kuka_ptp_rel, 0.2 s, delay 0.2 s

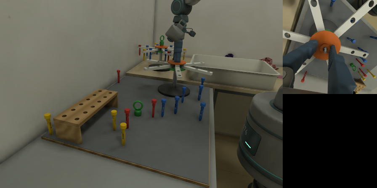R joints 36 26 100 5 58 -45, 463 -293 192, -3 10 -99, -11 99 10, 37. Torso joints 142. Base. Camera 485 648 409, 15 -90 -41, -98 -18 3

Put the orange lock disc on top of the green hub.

PTP_REL {A1 -0.09, A2 -0.47, A3 -0.27, A4 -0.03, A5 0.72, A6 0.15}
GRIP(37.7)
